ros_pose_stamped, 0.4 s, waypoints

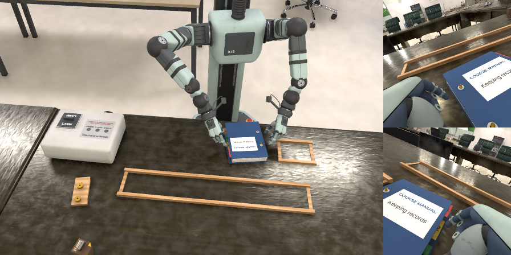R 570 -138 42, 3 52 -86, 100 -7 -1, 38, tips 12 5 105, 12 74 106, 5 37 62, -8 34 55. L 580 54 41, -2 -52 -85, -100 4 0, 38, tips 12 -5 105, 12 -74 106, 5 -37 63, -8 -34 55. Base. Camera 1607 -397 1170, -70 8 -71, 11 99 0
right_pose: {position: {x: 0.5697, y: -0.1377, z: 0.0418}, orientation: {x: -0.707, y: -0.654, z: -0.194, w: 0.187}}
right_gripper: {position: 0.0382}
right_thumb: {thumb_x: 0.0123, thumb_y: 0.0046, thumb_z: 0.1049}
right_index: {index_x: 0.0123, index_y: 0.0740, index_z: 0.1057}
right_middle: {middle_x: 0.0054, middle_y: 0.0366, middle_z: 0.0621}
right_ring: {ring_x: -0.0083, ring_y: 0.0337, ring_z: 0.0552}
left_pose: {position: {x: 0.5800, y: 0.0545, z: 0.0411}, orientation: {x: 0.667, y: -0.694, z: 0.185, w: 0.195}}
left_gripper: {position: 0.0382}
left_thumb: {thumb_x: 0.0123, thumb_y: -0.0047, thumb_z: 0.1049}
left_index: {index_x: 0.0123, index_y: -0.0741, index_z: 0.1057}
left_middle: {middle_x: 0.0051, middle_y: -0.0368, middle_z: 0.0625}
left_ring: {ring_x: -0.0084, ring_y: -0.0337, ring_z: 0.0552}
base: {forward: 0.0000, left: 0.0000, turn_left: 0.000}

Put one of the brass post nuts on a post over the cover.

right_pose: {position: {x: 0.5693, y: -0.1422, z: 0.1029}, orientation: {x: -0.707, y: -0.654, z: -0.194, w: 0.187}}
right_gripper: {position: 0.0383}
right_thumb: {thumb_x: 0.0127, thumb_y: 0.0048, thumb_z: 0.1049}
right_index: {index_x: 0.0124, index_y: 0.0742, index_z: 0.1056}
right_middle: {middle_x: 0.0054, middle_y: 0.0366, middle_z: 0.0622}
right_ring: {ring_x: -0.0083, ring_y: 0.0337, ring_z: 0.0549}
left_pose: {position: {x: 0.5800, y: 0.0583, z: 0.1044}, orientation: {x: 0.667, y: -0.694, z: 0.185, w: 0.196}}
left_gripper: {position: 0.0384}
left_thumb: {thumb_x: 0.0124, thumb_y: -0.0047, thumb_z: 0.1049}
left_index: {index_x: 0.0124, index_y: -0.0743, index_z: 0.1057}
left_middle: {middle_x: 0.0051, middle_y: -0.0368, middle_z: 0.0626}
left_ring: {ring_x: -0.0083, ring_y: -0.0337, ring_z: 0.0553}
